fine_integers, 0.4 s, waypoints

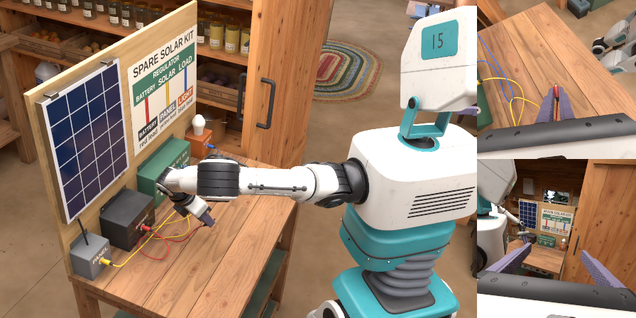R 275 -281 441, 44 88 -15, 89 -45 0, 128. L 294 474 75, 21 -47 -86, -90 -44 2, 12. Base. Camera -689 736 1061, 76 -27 -59, -28 -96 7
27488,-28090,44090,-16763,-10332,-14456,12800,29367,47384,7540,23576,-14522,6349,1219,0,0,0

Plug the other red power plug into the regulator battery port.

27492,-28110,44084,-16763,-10333,-14456,12800,34911,49393,7787,28091,-6477,7599,0,0,-2,0
